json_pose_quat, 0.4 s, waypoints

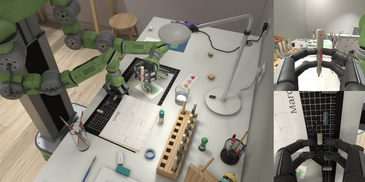R 406 50 28, 0 0 -100, -100 6 0, 24, tips 18 -20 130, 18 20 130, -18 21 131, -18 -20 131. L 553 61 188, 0 -100 0, -100 0 1, 8, tips 18 12 130, 18 -12 129, -18 -12 130, -18 13 130. Base. Camera 887 -674 973, -30 61 -73, 91 41 -4
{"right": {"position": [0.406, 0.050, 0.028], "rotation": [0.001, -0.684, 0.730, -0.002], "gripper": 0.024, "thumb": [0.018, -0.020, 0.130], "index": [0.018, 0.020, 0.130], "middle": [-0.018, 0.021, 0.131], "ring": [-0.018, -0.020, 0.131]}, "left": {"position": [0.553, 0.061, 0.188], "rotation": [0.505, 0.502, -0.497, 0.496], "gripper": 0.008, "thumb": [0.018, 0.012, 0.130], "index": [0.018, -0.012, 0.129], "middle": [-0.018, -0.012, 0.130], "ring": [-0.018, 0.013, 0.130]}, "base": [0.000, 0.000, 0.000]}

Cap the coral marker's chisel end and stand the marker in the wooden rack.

{"right": {"position": [0.404, 0.048, 0.008], "rotation": [-0.001, -0.676, 0.737, 0.000], "index": [0.018, 0.021, 0.130], "middle": [-0.018, 0.021, 0.130]}, "left": {"position": [0.490, 0.136, 0.187], "rotation": [0.456, 0.544, -0.451, 0.540], "gripper": 0.000, "thumb": [0.018, -0.001, 0.123], "index": [0.018, 0.010, 0.114], "middle": [-0.018, 0.010, 0.116], "ring": [-0.018, -0.011, 0.113]}}
